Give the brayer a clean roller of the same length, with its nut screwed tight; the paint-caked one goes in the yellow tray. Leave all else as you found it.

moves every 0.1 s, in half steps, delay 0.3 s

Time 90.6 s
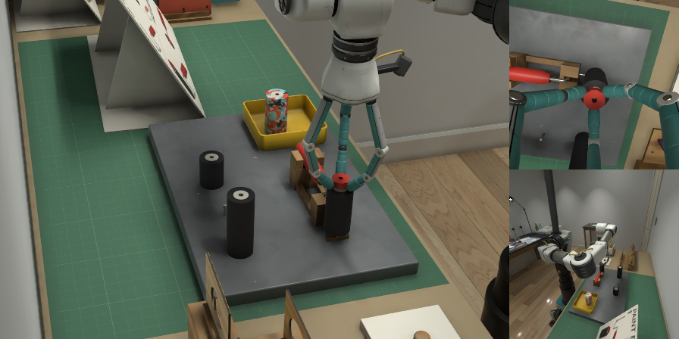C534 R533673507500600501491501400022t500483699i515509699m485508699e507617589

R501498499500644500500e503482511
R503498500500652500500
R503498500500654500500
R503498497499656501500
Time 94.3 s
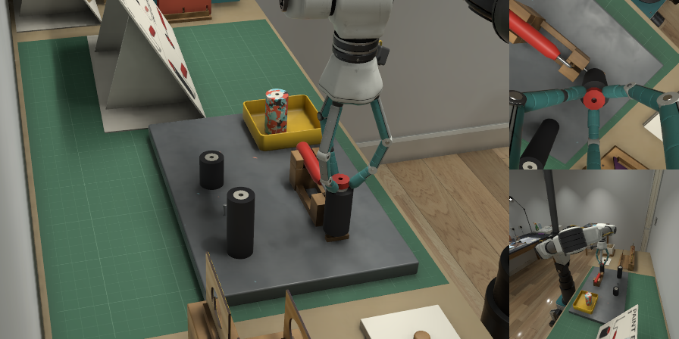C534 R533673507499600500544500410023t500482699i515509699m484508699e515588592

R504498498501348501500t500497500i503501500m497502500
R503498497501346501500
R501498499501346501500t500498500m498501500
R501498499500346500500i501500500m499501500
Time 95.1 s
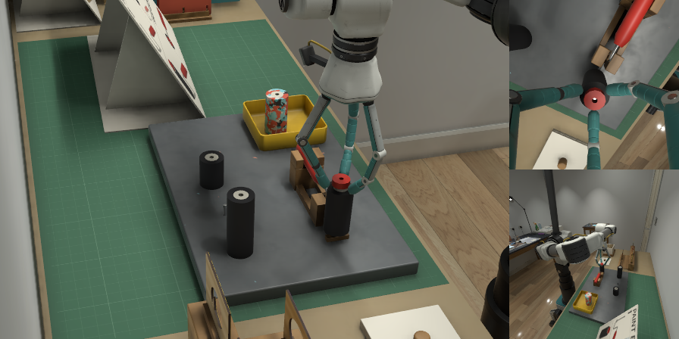C534 R533673507500600499594500534033t500477699i520512699m480511699e511598593

R501500499500346500500e493532499
R503498497499344501500
R503498497499344501500
R504498498499344501500
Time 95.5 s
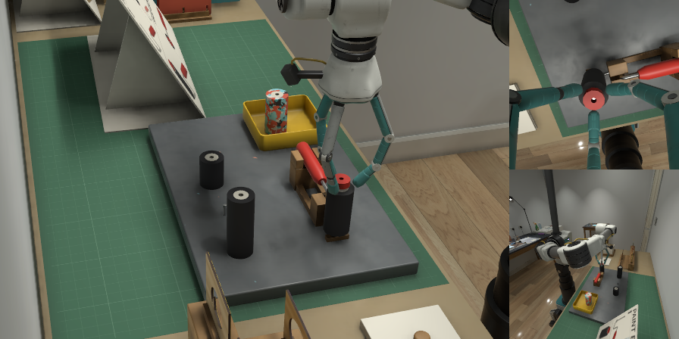C534 R533673507501600499540500592033t500477699i520512699m480511699e510603592

R501498499500346500500e494528500
R503498500501346501500
R504498498501346501500
R504498498500346500500
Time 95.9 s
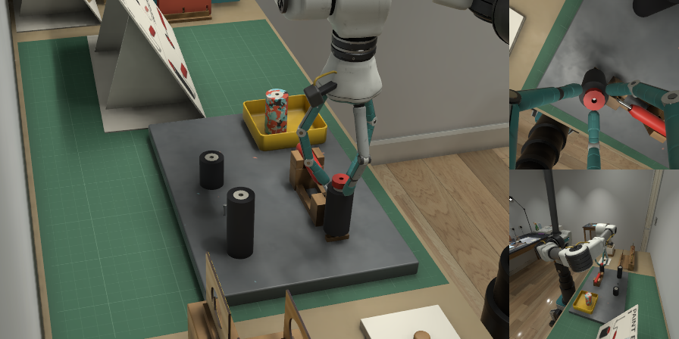C534 R533673507501600499459501591033t500477699i520512699m480511699e509607592

R503498497500346500500e497520497
R501498499500346500500
R503498500500344500500
R504498498500344500500
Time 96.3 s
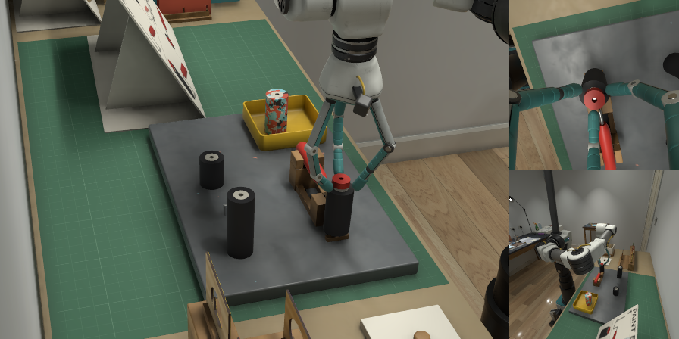C534 R533673507501600500406501533033t500477699i520512699m480511699e508611591

R503498497500344500500
R503498497501346501500
R503498497501346501500e497516500
R503498500501354501500
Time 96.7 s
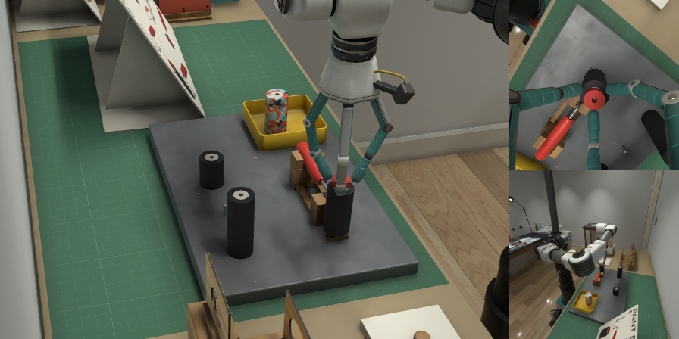C534 R533673507501600500412501453033t500477699i520512699m480511699e507614590

R503498500500390500500
hold
hold
hold
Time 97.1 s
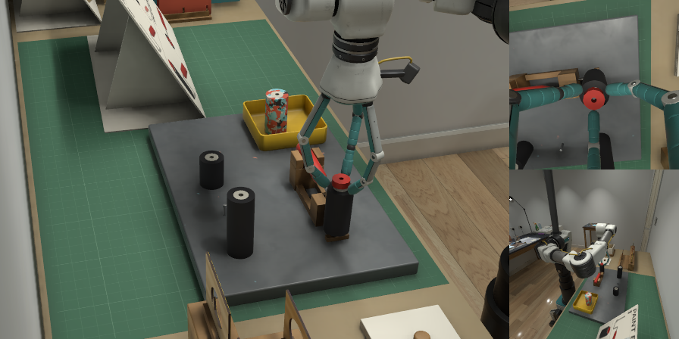C534 R533673507500600501472501404033t500477699i520512699m480511699e507617589

hold
hold
Rt500502500i498499500m503499500
Rt500504500i496497500m504498500
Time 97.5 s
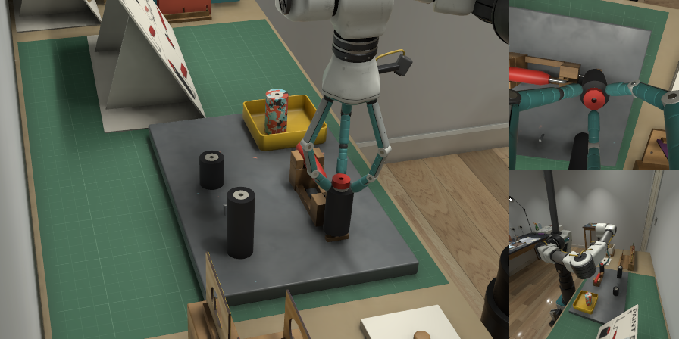C534 R533673507500600500491500400033t500477699i520512699m480511699e507618589

Rm504498500
Rt500504500i496498500m504498500
Rt500504500i496498500m504498500
Ri499500500m501500500
Rt500502499i496498498m504497498
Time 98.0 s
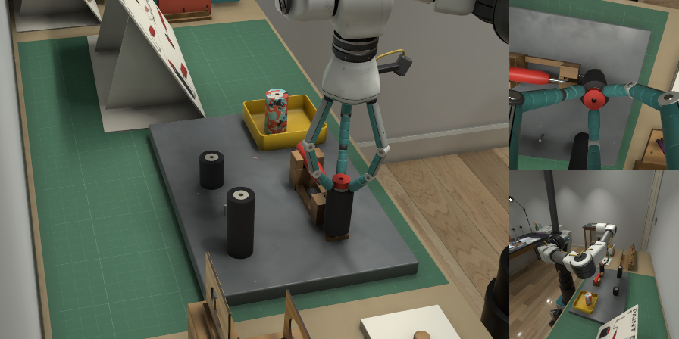C534 R533673507500600500491500400025t500481699i516509700m484509700e507618589

Rt500506498i490494496m510494496
Rt500510496i485491494m515491494
Ri486492495m514492495
R504498498500506500500
R504498498500544500500
R504498498500590500500
R501498499501626501500
R501498499500644500500e503482508
R501498499500652500500
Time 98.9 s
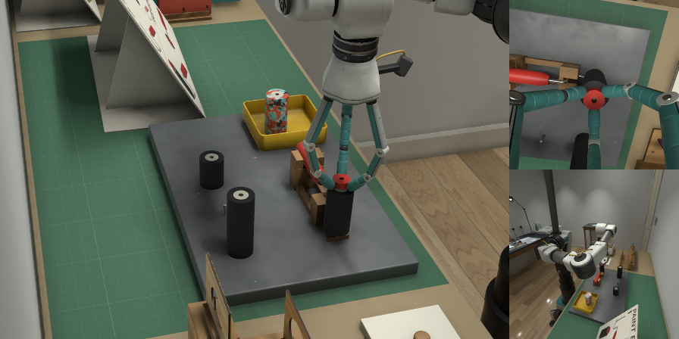C534 R533673507500600500486500401021t500483698i515508699m485509699e507618589

R503498500500654500500
R503498500500656500500
R504498498500656500500e503482514
R503498500500656500500
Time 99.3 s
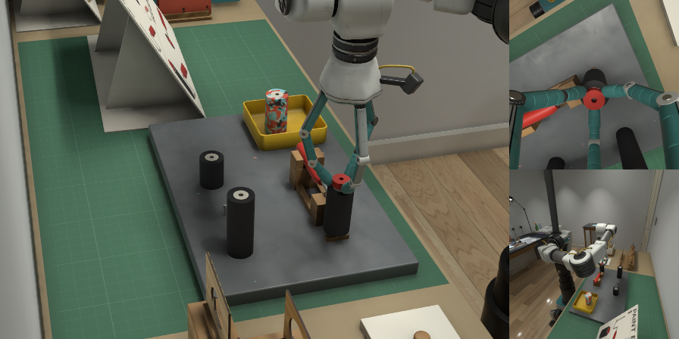C534 R533673507500600501426501433021t500483698i515508699m486509699e507616589

R501498499500656500500
R501498499500656500500e505480513
R503498497500656500500
R504498498500654500500i485494495m512491495
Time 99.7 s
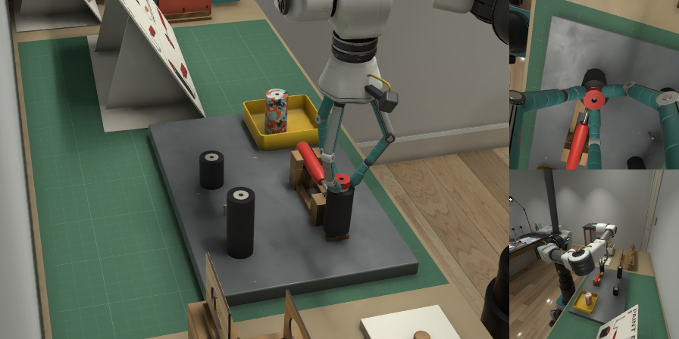C534 R533673507501600500400501509021t500483698i515508699m486509699e508612590

R504498498500654500500e506474514
R504498498500654500500
R503498500500656500500
R503498500500656500500
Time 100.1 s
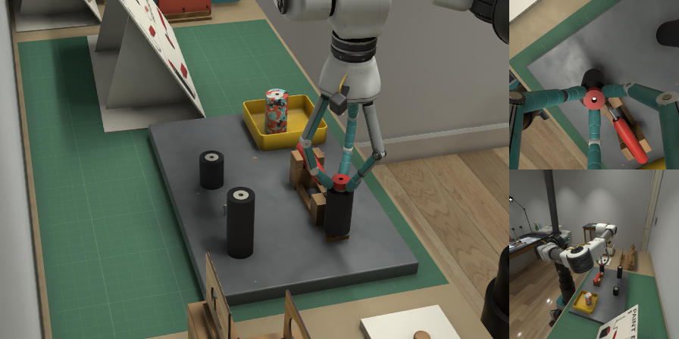C534 R533673507501600500439501579021t500483698i515508699m486509699e508609591

R501498499500656500500e507474510
R501498499500656500500
R504498498500656500500
R504498498500656500500
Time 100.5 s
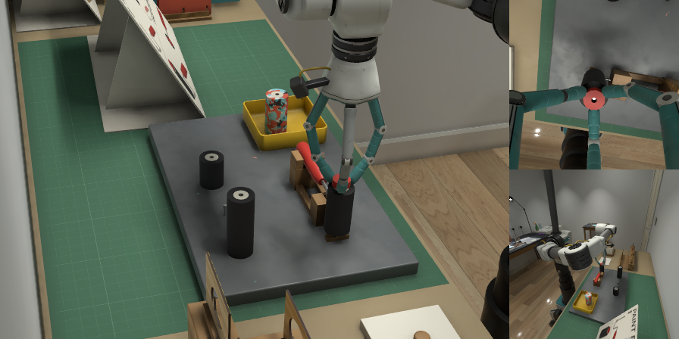C534 R533673507501600499516501599021t500483698i515509699m485508699e509605592

R504498498500656500500e511466505
R503498497500654500500
R501498499500654500500
R503498497500654500500
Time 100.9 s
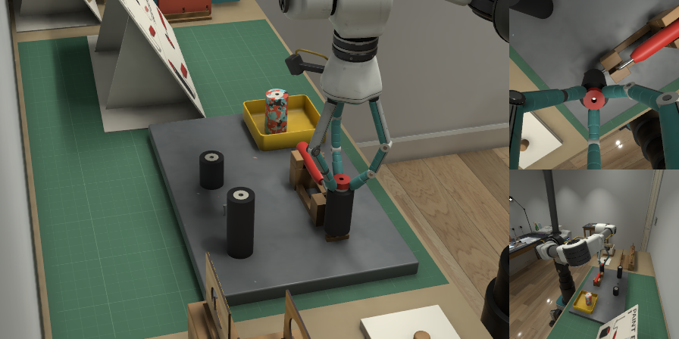C534 R533673507500600499584500555021t500483698i515509699m485508699e510601593

R501498499500656500500e514464500
R504498498500656500500
R501498499500648500500
R503498497500610500500
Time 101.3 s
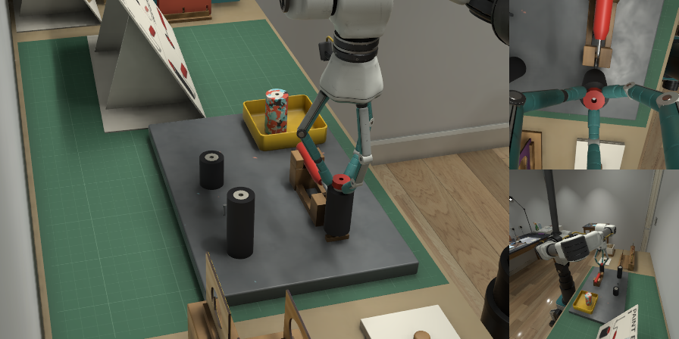C534 R533673507500600500597500476021t500483698i515509699m485508699e512595593

R501498499
Rt500509498i487492495m514492495
R503498500500510500500
hold
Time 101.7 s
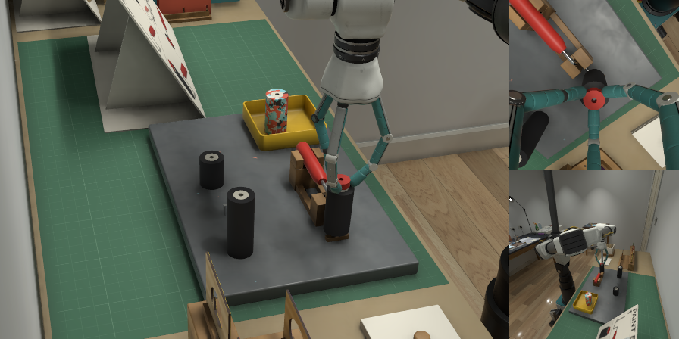C534 R533673507499600500553500415021t500483698i514509699m485508699e514589592

hold
hold
R501498499500498500500t500507498i489495497m510494497
R501498499500490500500t500502499i496498499m503498499
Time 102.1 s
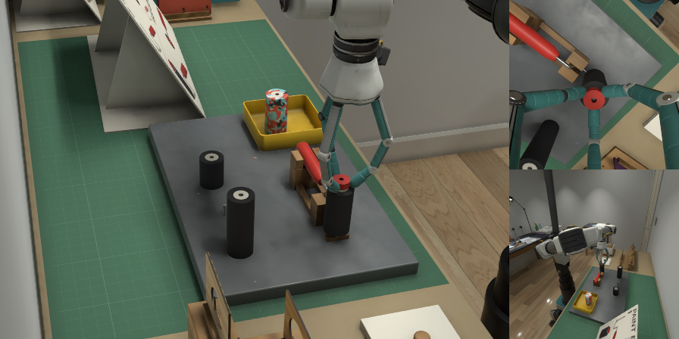C534 R533673507500600500542500409021t500483699i515508699m485509699e514589592

R501498499500454500500t500499500i501500500m499500500
R503498497500414500500t500499500i501500500m499501500
R503498497500382500500t500498500i502500500m499501500e490528502
R504498498501366501500t500498500i502501500m499502500
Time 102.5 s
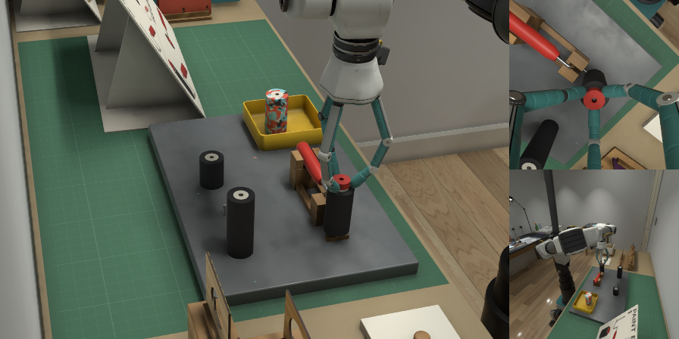C534 R533673507500600500544500410023t500482699i515509699m485509699e514589592

R503498500501360501500t500497500i503501500m498502500
R503498500500358500500t500498500i503502500m497502500
R501500499500358500500t500498500
R501498499500358500500
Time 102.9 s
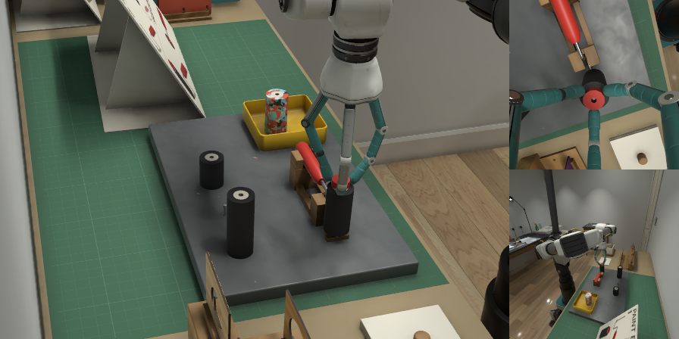C534 R533673507500600500587500450028t500480699i518510699m483510699e513592592

R501498499499358501500t500499501e492530503
R504498498500358500500
R503498500500356500500
R501498499500356500500
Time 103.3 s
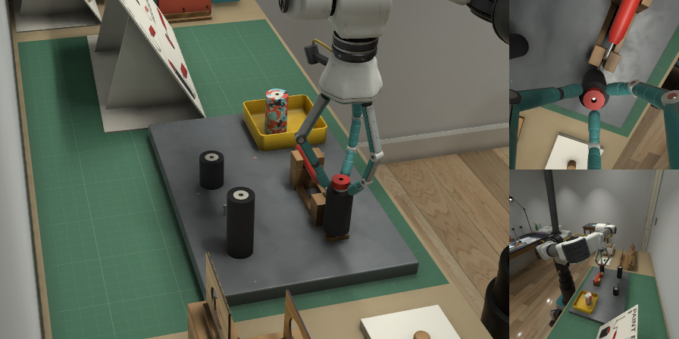C534 R533673507500600500597500523033t500477699i520511699m480512699e511598593

R501498499499356501500
R501498499499358501500e494526506
R503498497500358500500
R503498497501358501500
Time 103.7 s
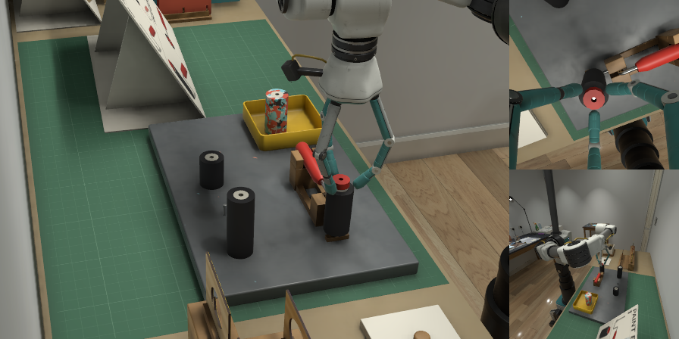C534 R533673507500600499554500584034t500477700i520511699m480512699e510602592

R503500497501356501500
R501500499500364500500
R503498500500398500500
hold
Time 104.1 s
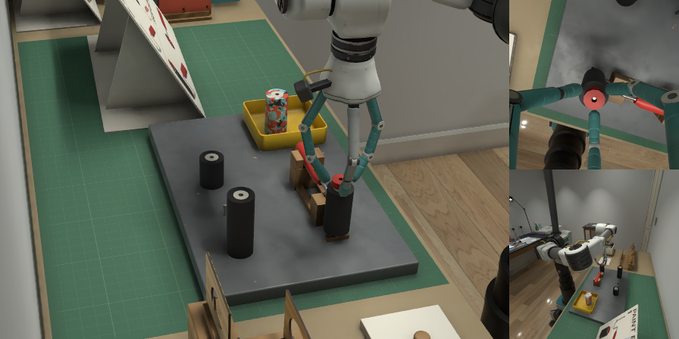C534 R533673507501600500482501598034t500477700i520511699m480512699e509606592

hold
hold
hold
hold
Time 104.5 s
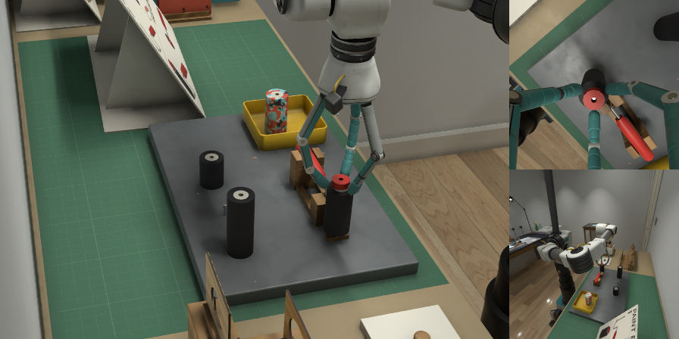C534 R533673507501600500435501576034t500477700i520511699m480512699e508610591

Rt500504500i498499500m502498500
Rt500506500i496498500m504497500
Rt500506500i496498500
Rt500505500i496498500m504498500
Rt500501499i499500500m504498500
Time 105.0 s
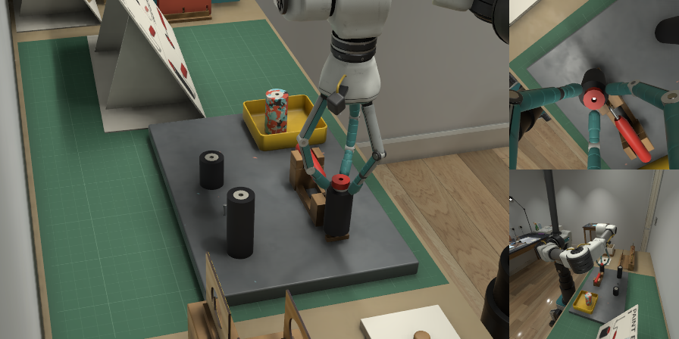C534 R533673507501600500434501575033t500478700i520511699m480512699e508610591

Rt500505498i495497498m505497498
Rt500509497i489493496m510494496
Rm509495496
R501498499500506500500i490494497
R501498499500542500500e503488508
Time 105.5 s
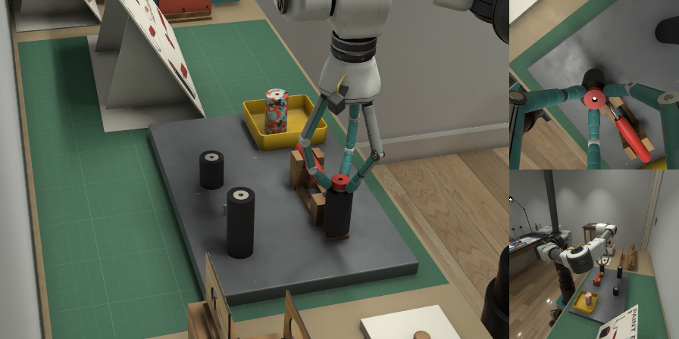C534 R533673507501600500434501575024t500482699i517510699m485509699e508610591

R501498499500584500500
R503498500500618500500
R504498498500634500500
R504498498500640500500
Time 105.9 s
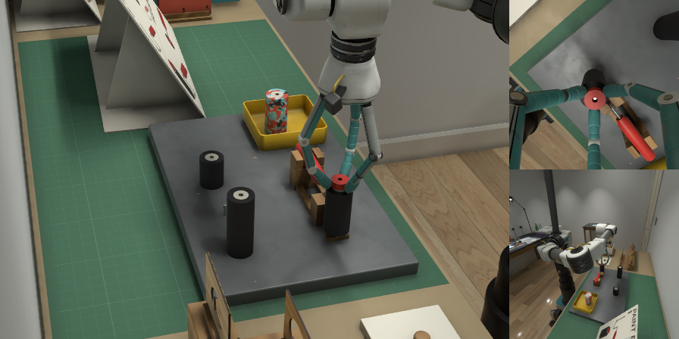C534 R533673507501600500441501581022t500483699i516509699m486509699e508610591

R504498498500644500500i488495496m507493497e506478508
R503498500500644500500
R501498499500644500500t500509497m507492497
R501498499500644500500m508493497e509470505
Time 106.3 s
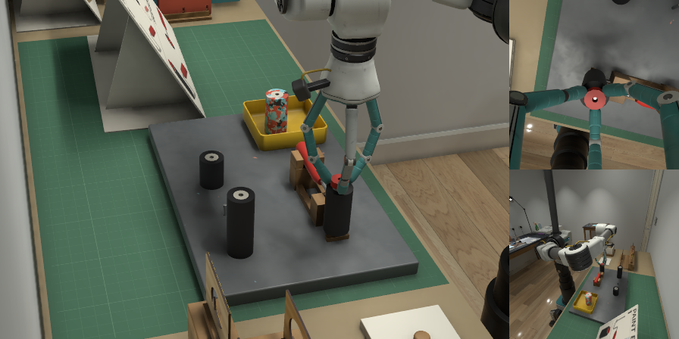C534 R533673507501600499507501600022t500483699i517508699m486510699e509606592

R503498497500638500500i488495496m509493497
R504498498500602500500i488494496
R504498498500560500500m510492496
hold
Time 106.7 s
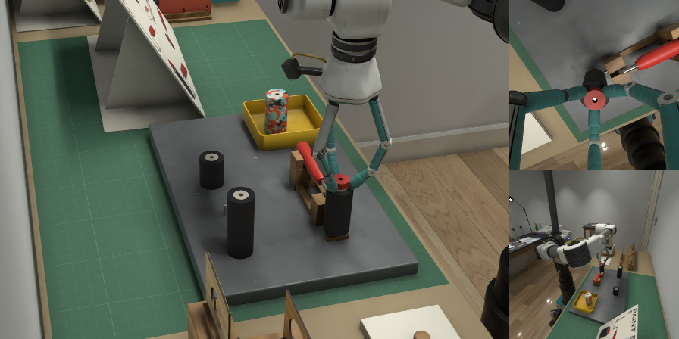C534 R533673507500600499574501567022t500484699i516509699m485509699e510602593

Rt500509497i487493495
Rm511491496
hold
R503498500500504500500t500512496i484492494m514490494
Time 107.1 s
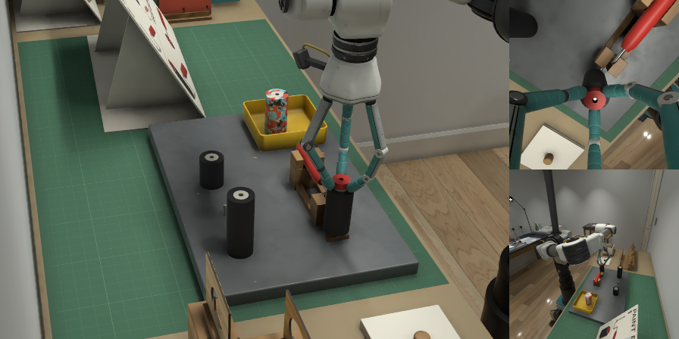C534 R533673507500600499592501538022t500484699i516509699m485509699e511599593

R503498500500520500500t500516495i479489492m519487492
R503498500500538500500t500517494i478488491m520486491
R503498497500552500500m521486491
R503498497500558500500
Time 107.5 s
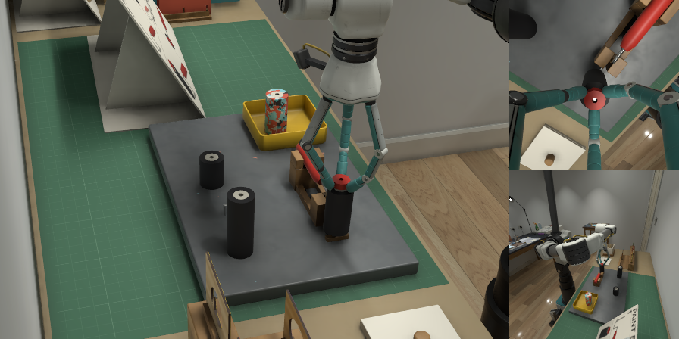C534 R533673507500600499593500537021t500484699i515509699m485509699e511599593

R503498497500562500500
R503498497500564500500
R503498497500564500500e507482501
R504498498500564500500
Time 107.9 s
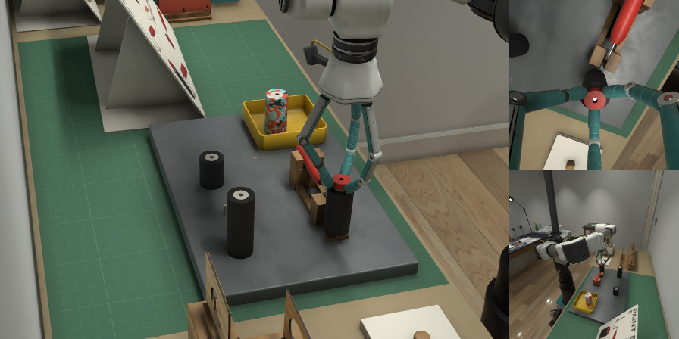C534 R533673507500600499599500512021t500484699i515509699m486509699e511598593

R503496500501562501500i476489491m518485492
R503496500500562500500
R503498500500562500500i475492491m517483492
R503498500500564500500
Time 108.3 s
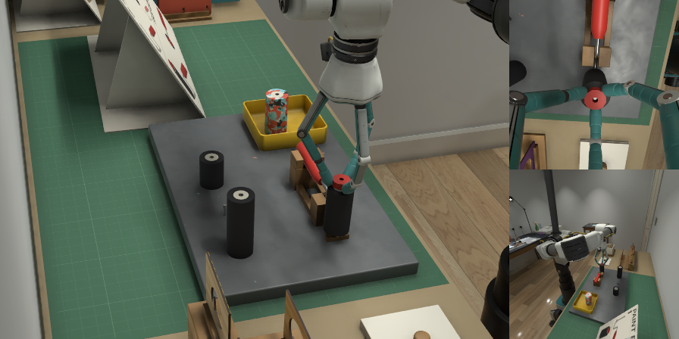C534 R533673507500600499597500478021t500484699i517507699m487510699e512596593

R501498499500564500500i474494491m516481492
R503498497500562500500
R503498497500546500500i473495490m515479491
hold
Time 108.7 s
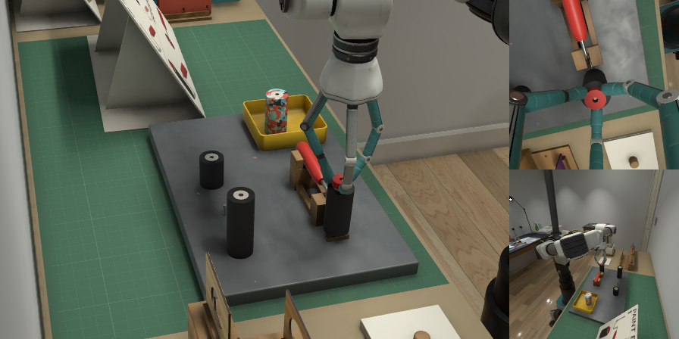C534 R533673507499600500585500447021t500484698i517506699m488511699e513593593

Rt501516495i472497491m514478492
Rt501516495i472498491m513477492
hold
Rt501516495i471499491m513476491
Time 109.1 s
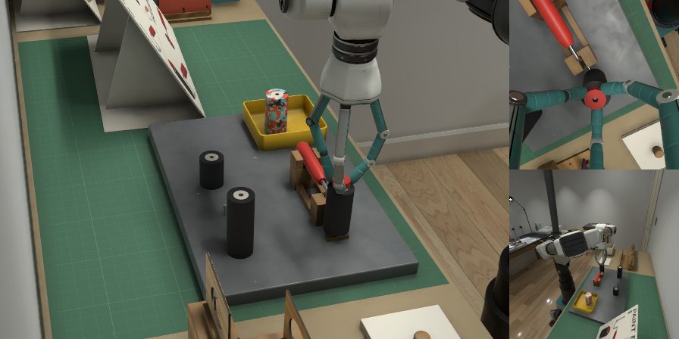C534 R533673507499600500571500429021t500484699i517505699m488511699e513592593

Rt501512496i478499493m510482493
Rt500504499i492500498m503494498
R504498498500500500500t500499500i501500500m500501500
Rt500499500i501501500m499501500
R504494498500502500500t500498500i501502500m498501500
R501480499t500498500i501502500m498501500
R501462499t500495500i504504500m494502500
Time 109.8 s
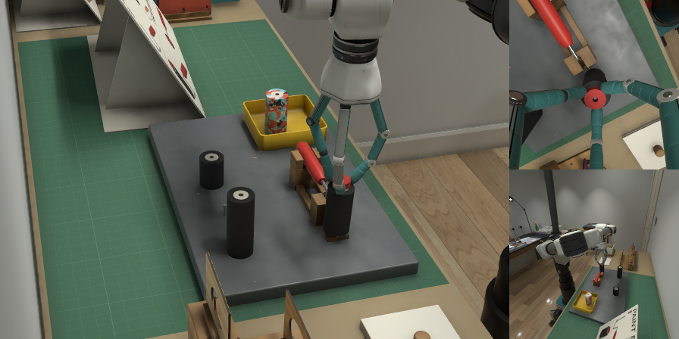C534 R533673507499600500570500429024t500482699i519505699m488512699e513592592

R503436500493500507500t500489500i508507500m489504500
R506414503483500515500t500484500i512510500m484506500
R509400505475500523500t500482500i514511500m483507500
R510394507470500529500i509508500e542448572
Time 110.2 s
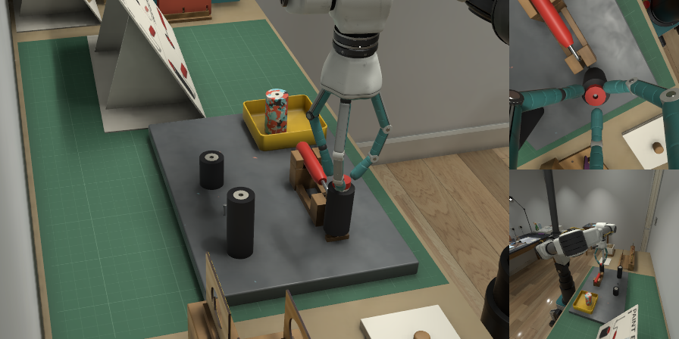C534 R533670507499600500570500428032t500478699i522508699m483513699e514591593

R510396507468500531500
R509398505468500531500
R509414505472500526500
R506432503478500520500
